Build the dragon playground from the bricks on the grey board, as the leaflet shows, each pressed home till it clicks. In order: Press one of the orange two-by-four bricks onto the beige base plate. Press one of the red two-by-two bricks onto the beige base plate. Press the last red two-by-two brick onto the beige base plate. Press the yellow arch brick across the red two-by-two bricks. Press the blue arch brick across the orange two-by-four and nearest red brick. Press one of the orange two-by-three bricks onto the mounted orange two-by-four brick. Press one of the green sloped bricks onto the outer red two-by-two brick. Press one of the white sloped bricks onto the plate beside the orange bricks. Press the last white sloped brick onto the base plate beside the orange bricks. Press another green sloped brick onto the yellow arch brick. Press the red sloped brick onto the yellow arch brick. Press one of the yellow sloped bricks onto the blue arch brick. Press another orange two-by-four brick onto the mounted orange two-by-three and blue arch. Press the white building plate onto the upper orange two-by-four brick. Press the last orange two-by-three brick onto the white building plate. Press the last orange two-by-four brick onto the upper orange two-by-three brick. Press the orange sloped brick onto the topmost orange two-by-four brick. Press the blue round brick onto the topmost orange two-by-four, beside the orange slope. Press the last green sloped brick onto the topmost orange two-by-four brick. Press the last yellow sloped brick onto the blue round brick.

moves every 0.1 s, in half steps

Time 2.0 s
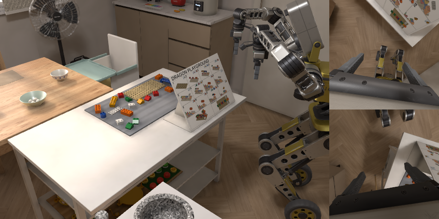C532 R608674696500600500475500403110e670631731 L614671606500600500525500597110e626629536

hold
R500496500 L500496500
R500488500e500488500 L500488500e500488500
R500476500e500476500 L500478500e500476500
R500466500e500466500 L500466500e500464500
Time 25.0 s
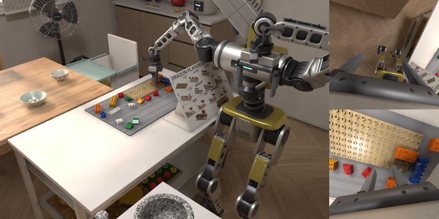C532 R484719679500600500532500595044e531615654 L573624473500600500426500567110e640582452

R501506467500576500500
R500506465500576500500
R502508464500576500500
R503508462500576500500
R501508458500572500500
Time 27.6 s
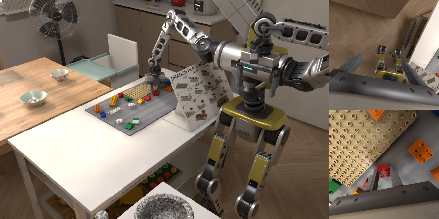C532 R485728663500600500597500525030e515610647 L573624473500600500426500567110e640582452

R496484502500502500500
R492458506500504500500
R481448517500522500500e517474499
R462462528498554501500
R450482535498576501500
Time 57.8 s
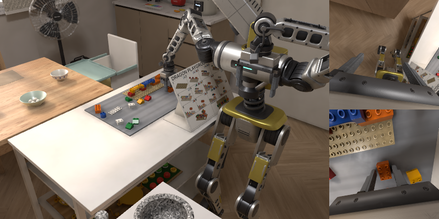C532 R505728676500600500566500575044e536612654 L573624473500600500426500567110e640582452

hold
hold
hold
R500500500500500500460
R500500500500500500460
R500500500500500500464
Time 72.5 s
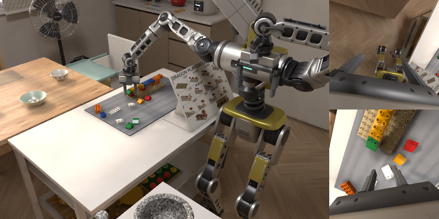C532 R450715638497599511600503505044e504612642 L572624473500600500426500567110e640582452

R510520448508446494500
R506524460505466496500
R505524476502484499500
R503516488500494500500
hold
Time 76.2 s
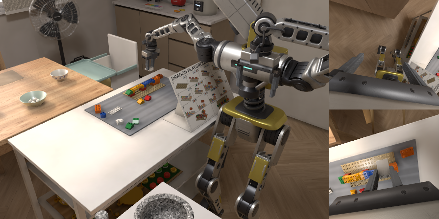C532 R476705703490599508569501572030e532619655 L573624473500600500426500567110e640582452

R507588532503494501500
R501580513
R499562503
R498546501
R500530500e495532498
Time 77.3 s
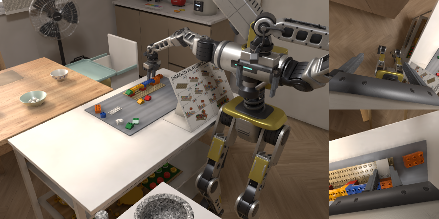C532 R477724705490599509568500574030e528637654 L573624473500600500426500567110e640582452

R504510498e504510500
R504506500e509512500
Re507508501
R498500496
hold
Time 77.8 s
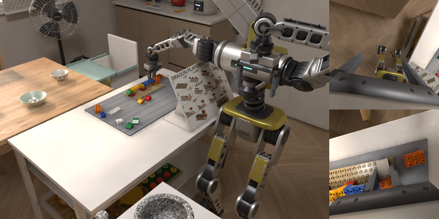C532 R477726705490599509568500573030e529639655 L573624473500600500426500567110e640582452

R498502501
R499508503
R501518502
R500526500e498530496
R500530500
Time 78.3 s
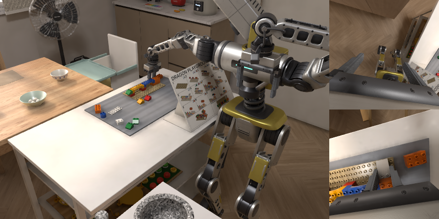C532 R477727705490599509568500574030e528641654 L573624473500600501426500567110e640582452

R500522500
R500506500
R500500500
R500498500
hold
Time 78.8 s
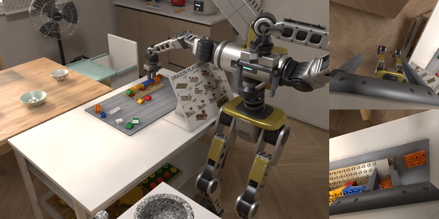C532 R477727705490599509568500574030e530641654 L572624473500600500426500567110e640582452

hold
hold
R500498500500500500514
hold
hold
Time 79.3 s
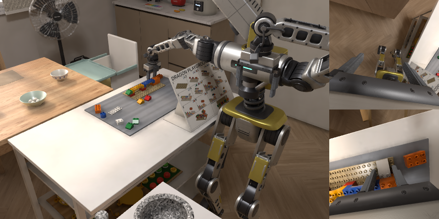C532 R477726705490599510568500574044e529641654 L573624473500600500426500567110e640582452

hold
R500484500
R502456499
R498430490499496498500
R493414475499490498500
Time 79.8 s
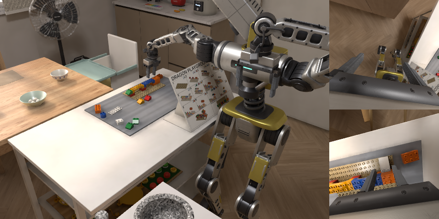C532 R476715703490599509566500575044e532634656 L573624473500600500426500567110e640582452

R483420446501478497500e527428506
R472444416502460495500e522444501
R465474395504444494500
R461500388503434492500
R463516387502426490500
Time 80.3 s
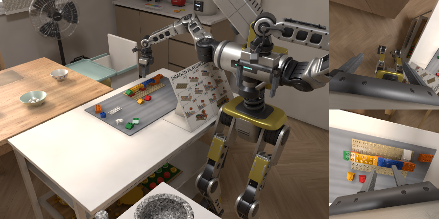C532 R468706678492599508525494597044e535619656 L573624473500600500426500567110e640582452

R464520389502422490500
R466520393501420493500e472506495
R467518396501420493500e464512494
R467518401501420493500e461510491
R467518401501418493500e450512487
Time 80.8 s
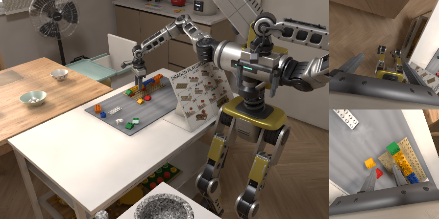C532 R459711650494600505451493587044e526620654 L573624473500600500426500567110e640582452

R468518403501420493500e447514484
R468516403499420494500e445514480
R467516401499420494500e444516477
R468518398499420494500e440522472
R466518395500420496500
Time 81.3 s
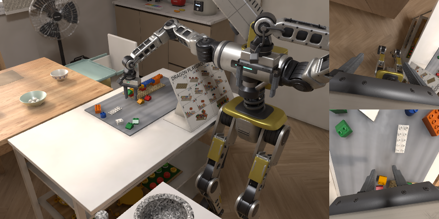C532 R451716623498600503404497529044e511624648 L573624473500600500426500567110e640582452

R465520391498422496500
R465520391498428496500
R465518397498436496500
R469514411499448498500
R475512428497464499500
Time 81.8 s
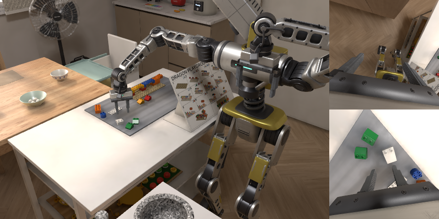C532 R442720596500600501405500470044e493629635 L572624473500600500426500567110e640582452

R482510445497476499500
R486506458500484500500
R490504474500490500500
R497502488
hold
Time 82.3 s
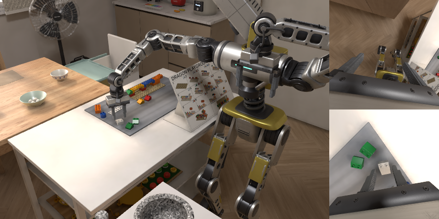C532 R439722588500600500408500460044e487632628 L573624473500600500426500567110e640582452

hold
hold
R498510501
R498520501
R500526500
R500526500
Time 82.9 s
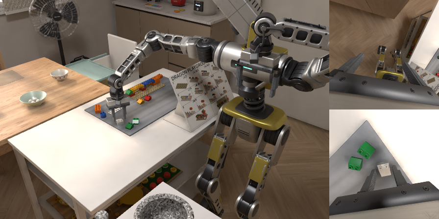C532 R439725588500600500408500460044e486632627 L572624473500600500426500567110e640582452

R500520500
R500512500
hold
R500502500
hold
hold
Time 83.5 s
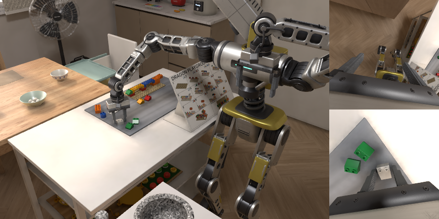C532 R439728588500600500408500460044e486633625 L573624473500600500426500567110e640582452

R500500500500500500460
R500500500500500500460
R500500500500500500464
hold
R502498504500502500500
R513492525500512500500
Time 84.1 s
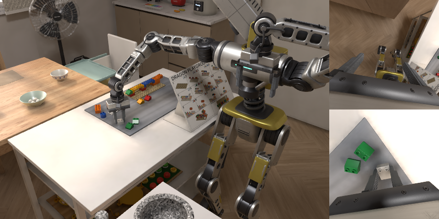C532 R439728588500600500408500461030e486633626 L572624473500600500426500567110e640582452

R525486550500524500500
R535480574500538500500
R543476588500550500500e559474564
R547474597500564500500e571474567
R549472601500574500500
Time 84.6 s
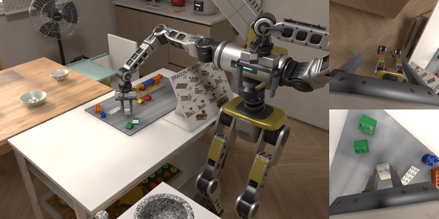C532 R449723608500600500400500500030e499627640 L572624473500600500426500567110e640582452

R547472597499578498500
R547474595499578498500
R544476590500578500500e567476534
R543476588502580499500e565480528
R543476586500580500500e563480523
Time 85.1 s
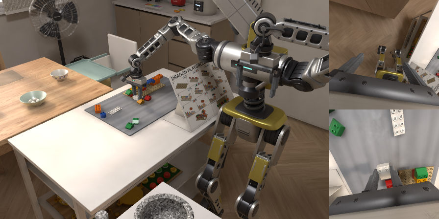C532 R461716634500600500426500568030e518620651 L573624473500600500426500567110e640582452

R543478586500580500500e558482518
R543478586500580500500e554482513
R541476587502580499500e551484510
R542474589502580499500
R545474592500578500500
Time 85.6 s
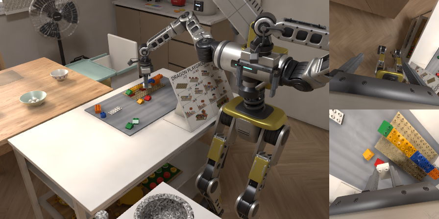C532 R472709657500600500493500600030e533615655 L572624473500600500426500567110e640582452

R547474597500578500500
R549476601500576500500
R550488603500570500500e530508504
R549506601500560500500e520524506
R540538581502544499500e501540508
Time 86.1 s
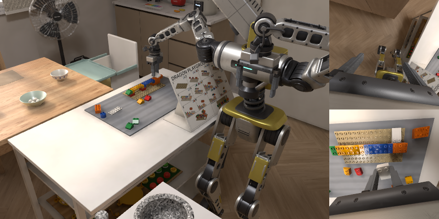C532 R486705685500600499557501582030e542615656 L573624473500600500426500567110e640582452

R528566558502528499500e490552507
R514572531502514499500e486552504
R504562514
R499550503
R500538500
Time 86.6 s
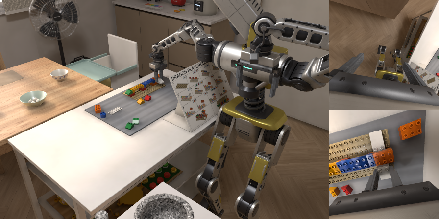C532 R490722693500600500568500573030e539628657 L573624473500600500426500567110e640582452

R500520500
hold
hold
hold
R498506501
R497512503
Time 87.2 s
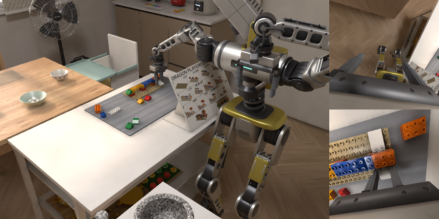C532 R490725693500600500568500574030e538630657 L573624473500600500426500567110e640582452

hold
R501502502
R498500501
R497500499
hold
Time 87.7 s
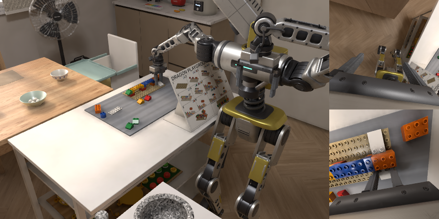C532 R489726693500600500568500574030e537631657 L573624473500600500426500567110e640582452

R500504500
R500514500
R500524500
R500530500
R500528500
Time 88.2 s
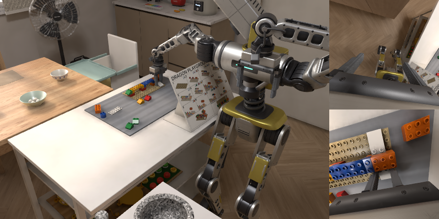C532 R489727693500600500568500574030e536633657 L573624473500600501426500567110e640582452

R500514500
R500502500
R502498499
hold
hold
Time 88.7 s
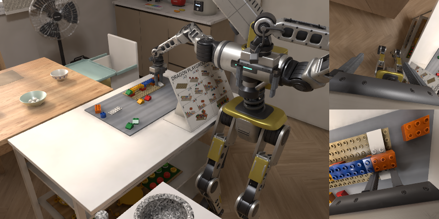C532 R489727693500600500568500574030e537632657 L573624473500600500426500567110e640582452

hold
R498498501500500500514
hold
R500500500
hold
R500496500
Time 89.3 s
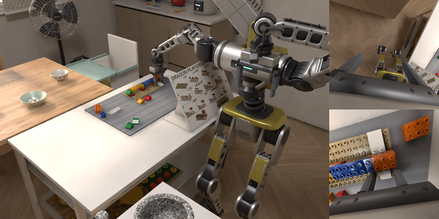C532 R489727693500600500568500574044e537632657 L573624473500600500426500567110e640582452

R498472496
R497448488
R489440461500490500500e520446500
R479448428498480501500
R471470406498470501500
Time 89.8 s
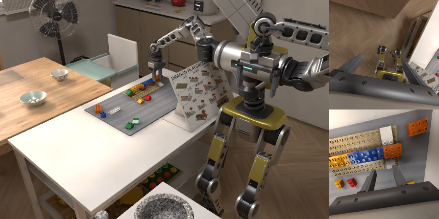C532 R487715685500600500562500578044e540620657 L573624473500600500426500567110e640582452

R467490392500460500500
R463504387500454500500e480478494
R463508387500450500500e469490494
R465510386498446501500e462496493
R465510386497442499500e455500492
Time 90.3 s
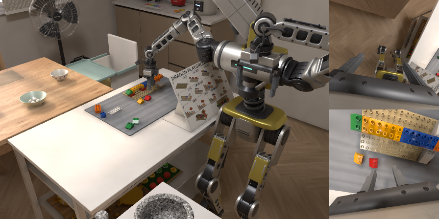C532 R477715655500600500523500597044e533614655 L573624473500600500426500567110e640582452

R465510386499440498500e449504490
R466510388500440500500e444512488
R466510388500440500500e443516486
R464510389498438501500
R465510386500440500500
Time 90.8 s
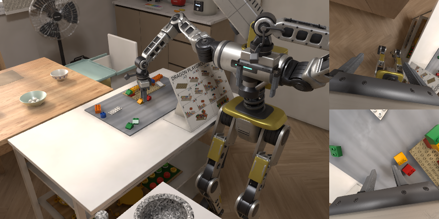C532 R468718624500600500466500594044e518617651 L573624473500600500426500567110e640582452

R465510386500442500500
R466510388500446500500
R465510391498450501500
R466510395500456500500
R470508404500462500500
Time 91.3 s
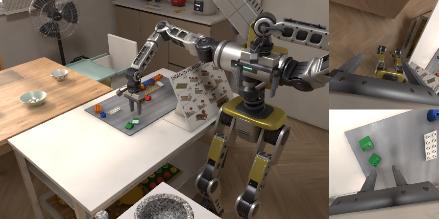C532 R459720594500600500426500567044e498625639 L573624473500600500426500567110e640582452

R475506419500472500500
R481504436498482501500
R486504454498488501500
R487502466500490500500
R493502479
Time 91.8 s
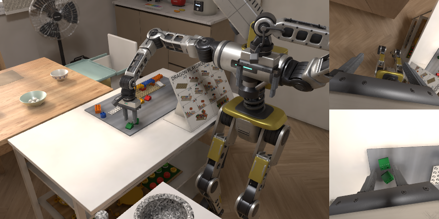C532 R454721578500600500415500552044e489631630 L573624473500600500426500567110e640582452

hold
hold
hold
R498502505500498500500
R492506508500496500500
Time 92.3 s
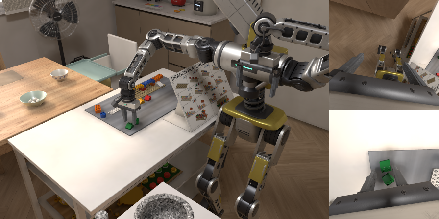C532 R453722577500600500414500551044e488631629 L573624473500600500426500567110e640582452

R494512507
R499518503
R500522500
R500524500
R500520500
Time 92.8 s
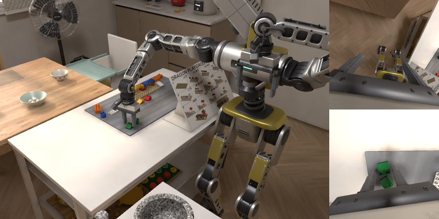C532 R453727578500600500413500550044e487632628 L573624473500600500426500567110e640582452

R500512500
R500506500
hold
hold
hold
R500500500500498500460
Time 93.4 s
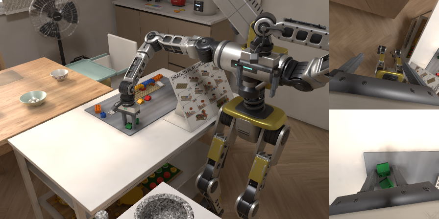C532 R453728578500600500413500550044e487633627 L573624473500600500426500567110e640582452

R500500500500500500460
R500500500500500500460
R500500500500500500490
R500484504500500500490
R500460511500500500490
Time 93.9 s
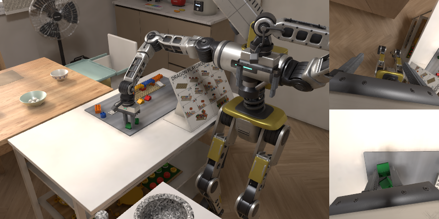C532 R453727578500600500413500550030e487632628 L572624473500600500426500567110e640582452

R501446537500502500500
R501448572500504500500
R501462600500506500500e560472561
R503478615500508500500e561476554
R503488619500510500500e560480548
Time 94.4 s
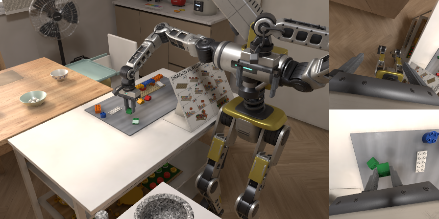C532 R453716599500600500415500553030e500625641 L573624473500600500426500567110e640583452

R502490622500510500500e556478538
R502492622500510500500
R502492624502510499500
R502492622500510500500
R502494622500510500500
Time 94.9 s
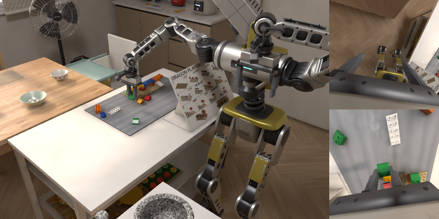C532 R453714632500600500421500561030e512620649 L573624473500600500426500567110e640582452

R501494620500510500500e528506514
R502494617502508499500e520514511
R502496604502508499500
R502500584
R501506561501502502500
